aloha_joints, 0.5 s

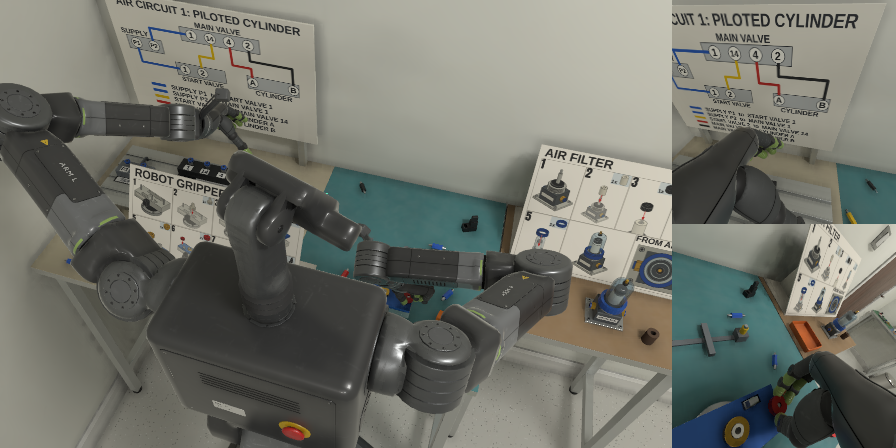R joints 69 31 -102 123 42 -113 145, 343 -152 83, 0 -1 -100, 61 -79 0, 13, tips 8 31 123, 24 61 125, 6 59 125, -10 43 56, -22 42 51. L joints -41 124 21 111 49 -24 125, 532 302 271, 29 -51 -81, -86 -50 0, 96, tips 15 12 123, 21 -106 124, 4 -106 125, -13 -107 122, -28 -104 102. Torso joints 380. Base. Camera -355 -198 1159, 61 19 -77, 30 -95 0
[-0.719, 2.163, 0.372, 1.934, 0.847, -0.411, 2.174, 1.00, 0.015, 0.012, 0.123, 0.021, -0.106, 0.124, 0.004, -0.106, 0.125, -0.013, -0.107, 0.122, -0.028, -0.104, 0.102, 1.197, 0.545, -1.774, 2.145, 0.728, -1.977, 2.535, 0.14, 0.008, 0.031, 0.123, 0.024, 0.061, 0.125, 0.006, 0.059, 0.125, -0.010, 0.043, 0.056, -0.022, 0.042, 0.051, 0.380, 0.000, 0.000, 0.000]

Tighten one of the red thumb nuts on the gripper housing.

[-0.719, 2.163, 0.372, 1.934, 0.848, -0.411, 2.174, 1.00, 0.015, 0.012, 0.123, 0.021, -0.106, 0.124, 0.004, -0.106, 0.125, -0.013, -0.107, 0.122, -0.028, -0.104, 0.102, 1.197, 0.543, -1.771, 2.143, 0.730, -1.975, 2.536, 0.19, 0.008, 0.028, 0.123, 0.024, 0.062, 0.125, 0.006, 0.062, 0.125, -0.010, 0.043, 0.056, -0.022, 0.042, 0.051, 0.380, 0.000, 0.000, 0.000]
